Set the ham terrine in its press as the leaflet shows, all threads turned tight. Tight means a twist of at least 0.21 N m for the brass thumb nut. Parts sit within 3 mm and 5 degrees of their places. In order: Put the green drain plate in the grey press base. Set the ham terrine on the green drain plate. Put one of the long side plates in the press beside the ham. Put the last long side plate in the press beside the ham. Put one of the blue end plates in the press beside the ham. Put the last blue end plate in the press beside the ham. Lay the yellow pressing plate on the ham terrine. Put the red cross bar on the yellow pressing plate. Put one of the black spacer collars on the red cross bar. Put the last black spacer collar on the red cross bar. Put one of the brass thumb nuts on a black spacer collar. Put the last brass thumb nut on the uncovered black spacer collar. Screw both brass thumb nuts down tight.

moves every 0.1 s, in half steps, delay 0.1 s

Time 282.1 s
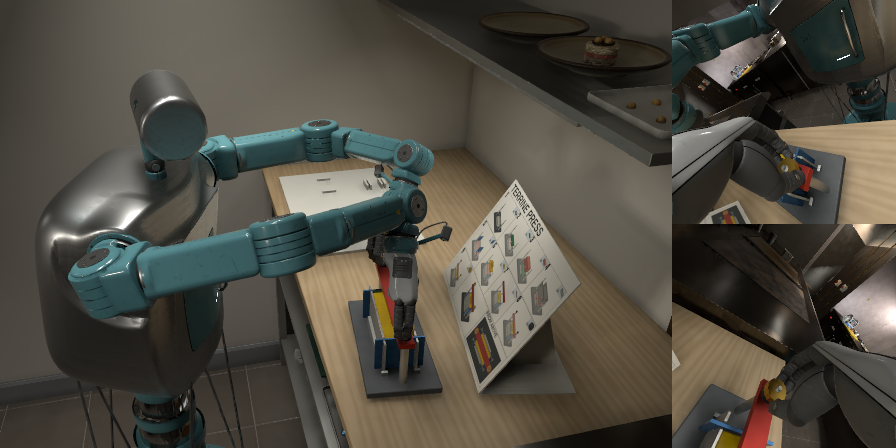C530 R531684474499600500488500401020t513530624i521568625m506562625e479627454 L524684537500600500552500586019t523469623i523435624m505434625e489644603

Lt489471487i499509497
Lt494477491i499506498m500514494
L508500497500496500500t496491497i500502499m501506498
L508502497500492500500t500501500i500499500m501500500
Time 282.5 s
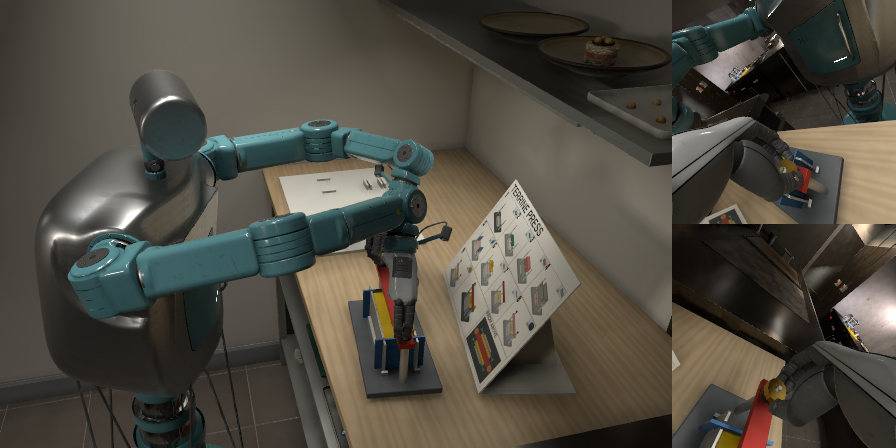C530 R531684474499600500488500401020t513530624i521568625m506562625e479627454 L524684537500600500552500586019t521469623i523437624m505433625e489644603

L508502497500486500500t500501500i500499500m500499500
Rt512532486m500492497 L508502497500480500500t499501500i500498500m499499500
L507502499501454498500t499501500i499498500m499498500
L506502500501424498500t498505500i500495501m500495500e469486561
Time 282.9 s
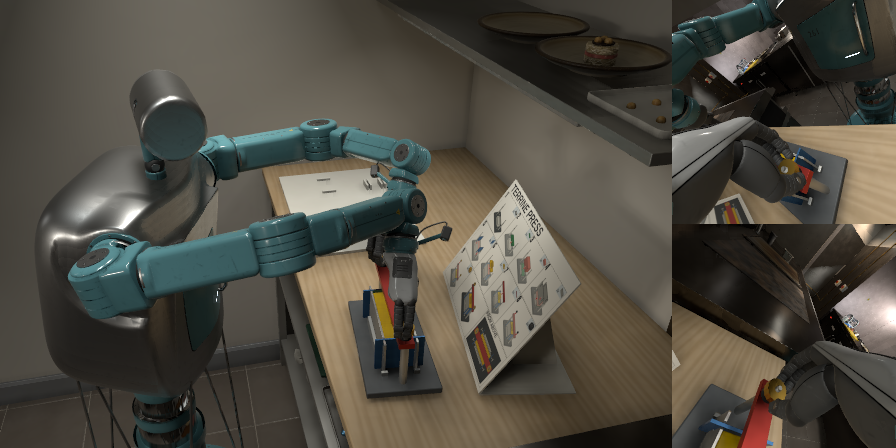C530 R531684474499600500488500401020t512530624i521568625m506562625e479627454 L524684536500600501535499594025t522473624i524433624m505431625e487644607

L504500501500410500500t495509500i500491501m501494500
L503500499500408500500t494508500i500490501m501496500
L503502499498408499500t496504501i500494501m501499500
L503502499498408499500t497498501i500501501m501502500e476466527
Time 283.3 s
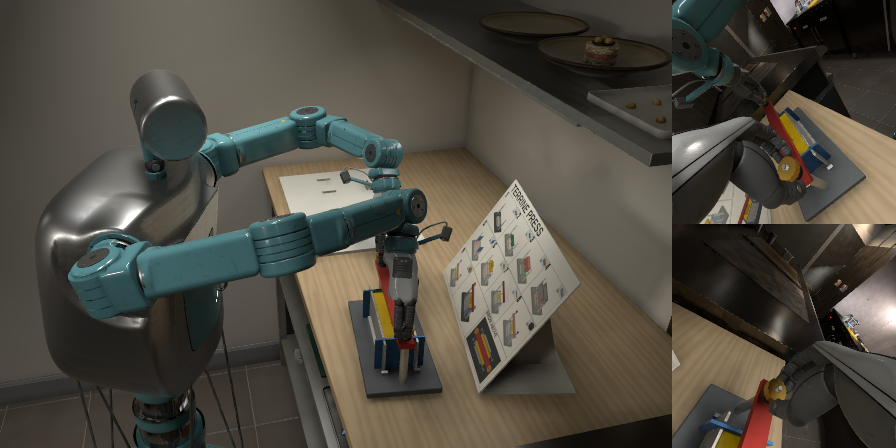C530 R531684474499600500488500401020t512530624i521568625m506562625e479627454 L525684537501600502469499595041t517481624i524423625m506426625e480639619

L503502499497408501500t498495500i500504500m501505500
L503500499497412501500t499494500i500506500
Rt511532486m500493497 L504500500498440499500t500495500i500506500m500505500
L504500500498474499500t500496500i500505500m500501500
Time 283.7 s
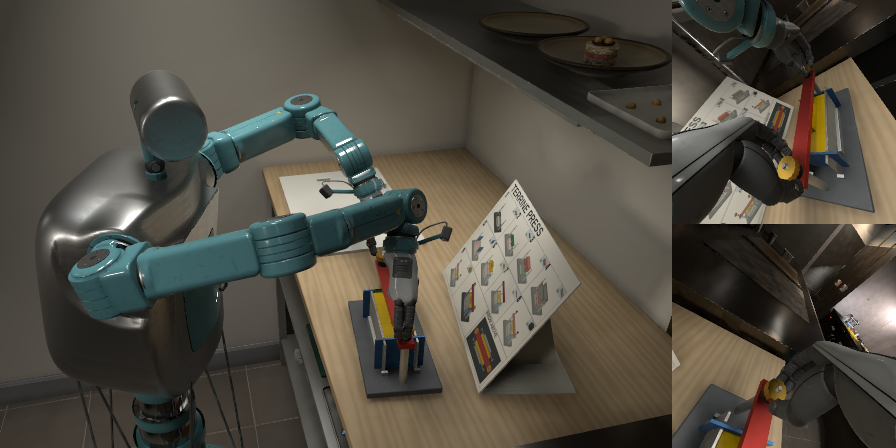C530 R531684474499600500488500401020t512530624i521568625m506562625e479627454 L524684536500600500422500563030t515475624i524429626m507430625e479634620

L504502500t500496500i500506500
Lt500500499i500501500m500501500
L504502500502500501500t500495499i500504499m500504499
Lt501489497i499506498m500506498
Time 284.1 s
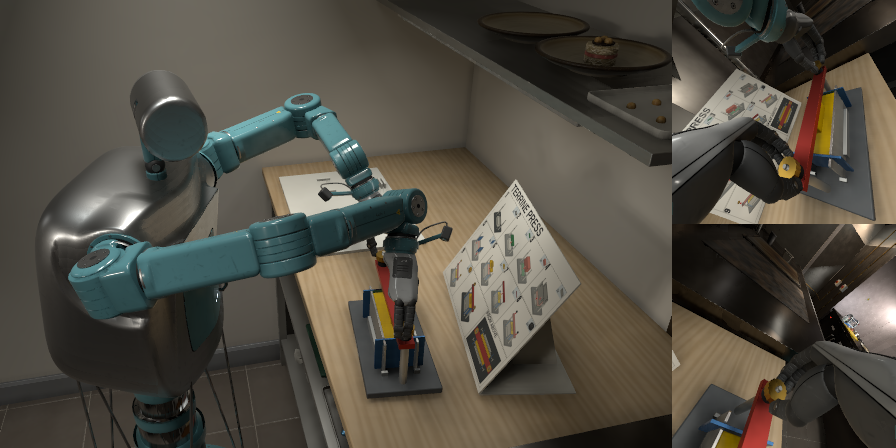C530 R531684474499600500488500401020t512530624i521568625m506562624e479627454 L525684536500600500421500561027t515474624i524431626m507431625e479633619

L502502501500502500500t501486497i499507498m500507498
L502502501500530500500t501488497m500505498
L502502501501566503500t501491498i499505499m500504499
L502502501501586503500i499506499
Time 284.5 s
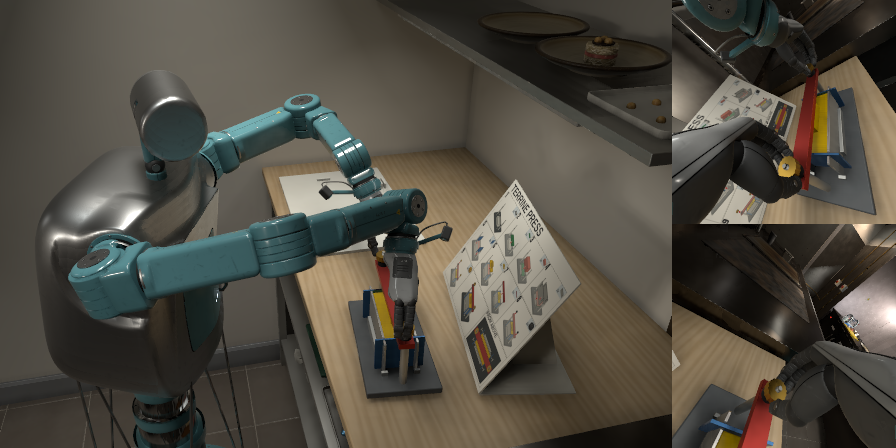C530 R531684474499600500488500401020t512530624i521568625m506562624e479627454 L525684537500600501436499577024t517471624i524432625m506432625e478635620

L503502499499590502500t498491498i499507499m500505499
L501502496500594500500t497490497i499508498m500506498e527552470
L503502499500600500500t496488497i499508498m500507498
L504502501500608500500t496490497i500505498m500506498
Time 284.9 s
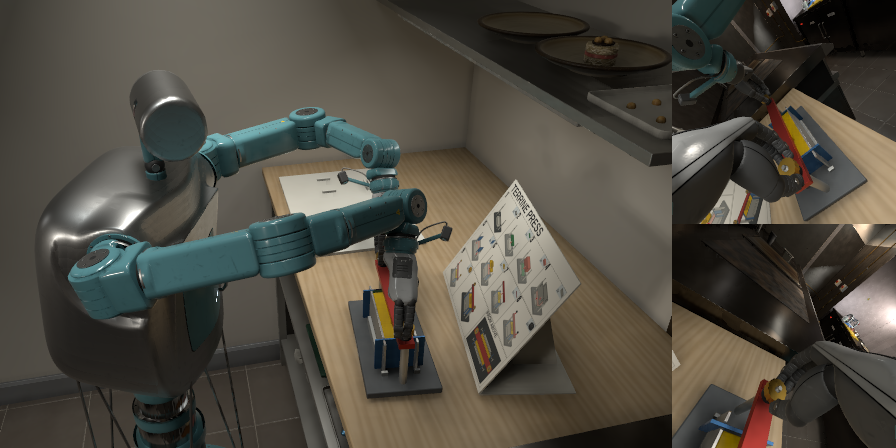C530 R531684474499600500488500401020t512530624i521568625m506562624e479627454 L524684536500600501499499600023t520471624i523434625m506432625e483644615

L506502500500614500500t497496499i500501500m500503499
L506502500502610501500t499501500i500498501m500499500
L505502498502542501500t498502500i500497501m500499500
L505502498502454501500t494501500i500501500m500501500e482496540
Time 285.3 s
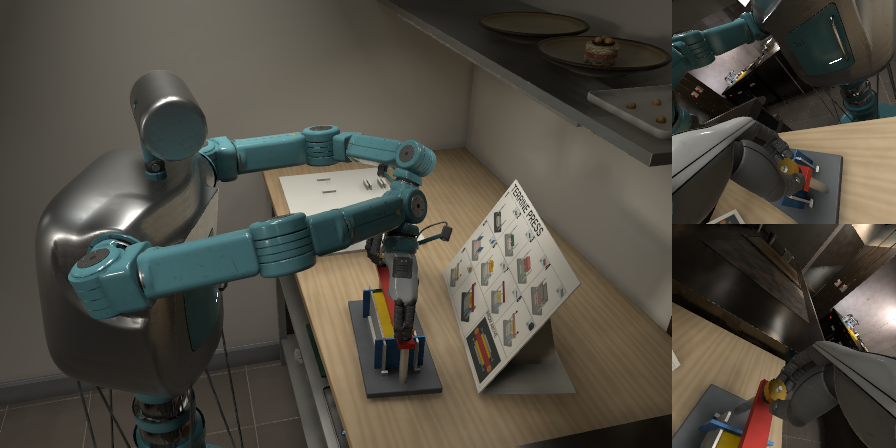C530 R531684474499600500488500401020t512530624i521567625m506562624e479627454 L524684536500600500558500581027t521474624i524432626m506431625e490646600

R510498497 L504502501501400498500t495494499i500504499m500504499
L502500501501390498500t497488497i499506498m500506498
L503500499498424499500t501485496i499507498m500508497
L504500500497468501500t503486496
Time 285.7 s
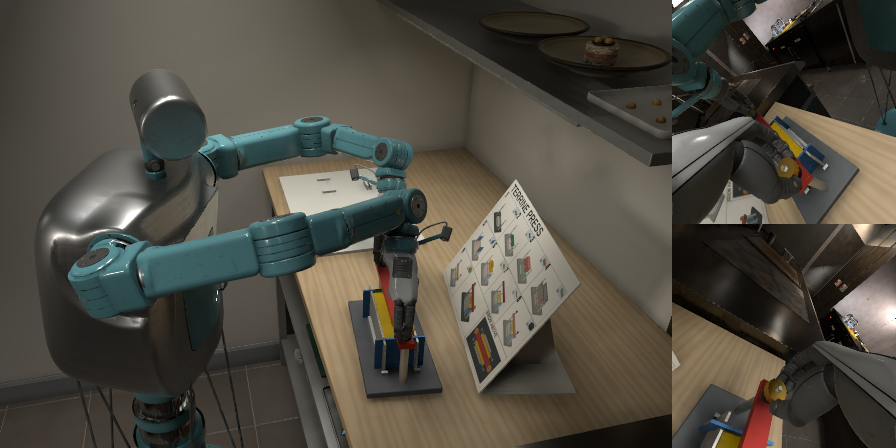C530 R531684474499600500488500401020t512530624i521568625m506562624e479627454 L524684536500600501496499600024t515472624i524434625m506431625e483645615

Lt505486497
L506500500500498500500m499508497
Rt510532487i500479492m499493498 Lt506486497
Lt505485496i498506499m499509497
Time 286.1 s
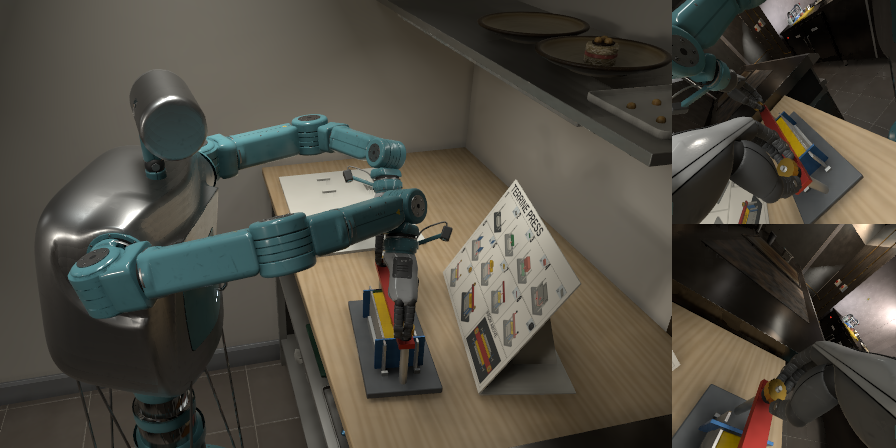C530 R531684474499600500488500401020t512530624i522568625m506562624e479627454 L524684536499600500493500600023t516471624i524435625m506431625e482645616

Lt506475491i498511497m499514495
Lt507468487i497515495m499518493
Lt507468486m499518492
Ri497478492m501496499 Lt506467486i498516495m500519492
L509500499
hold
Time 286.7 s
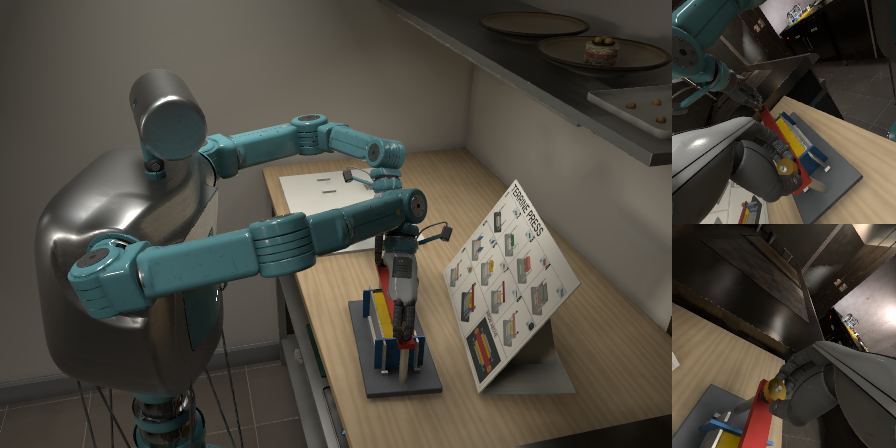C530 R531684474499600500488500401019t512530624i523568625m506561625e479627454 L524684536499600500493500600021t518470624i525437625m507432625e483645616

Rm500495498 L507500499501510498500
L506500500501526498500
L506500500500536500500e513500479
L506500500500538500500
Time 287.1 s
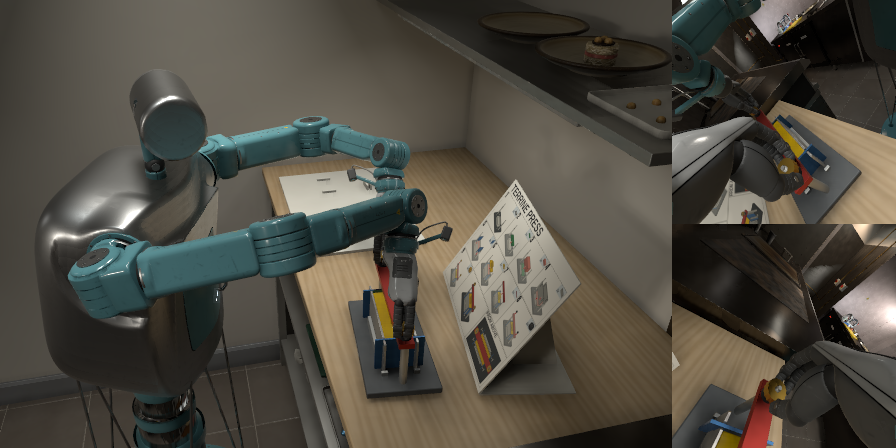C530 R531684474499600500488500401019t512530624i523568625m505561625e479627454 L524684536500600500509500600020t521470624i525436625m507433625e484646613

L504500500502534501500
L504502500502530501500t501470487i496515494m499517493
L503500499500526500500t498477492i497512496m499513495
L502500501500524500500t496478492i497511496m500511495
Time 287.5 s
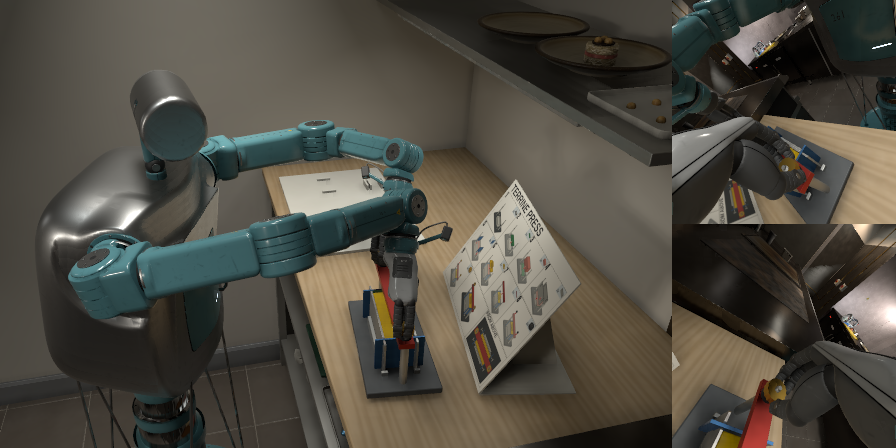C530 R531684474499600500488500401019t512530624i523567625m505561625e479627454 L524684536500600500531500595019t525469624i524436625m505435625e487646608

L502500501500524500500t495477491i498513495m501512495
L502500501500524500500t495474490i498514495m501513495
L502500501502522501500t495471488i498516495m500515494
L502500501502520501500t494470487i498516494m500515493
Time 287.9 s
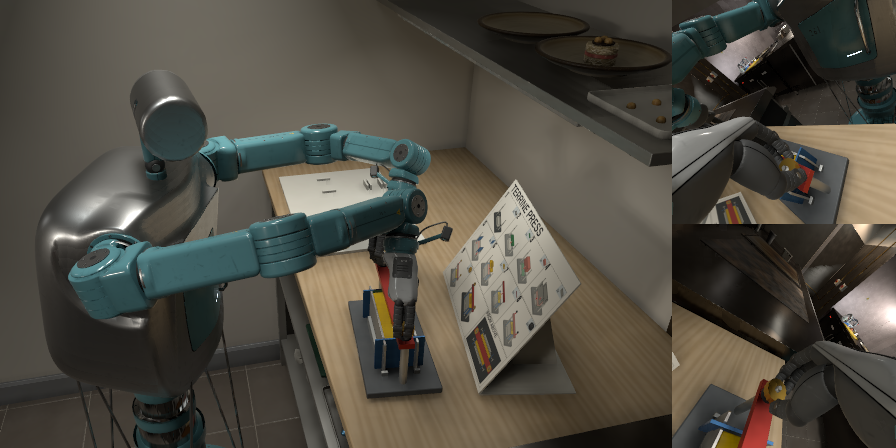C530 R531684474499600500488500401019t512530624i523567625m505561625e479627454 L524684536500600500547500588018t526468623i523436625m505435625e489647604

L502500501500514500500t493470487
Lt492471487
L506500500500502500500
Lt492473488i498513496m500517493
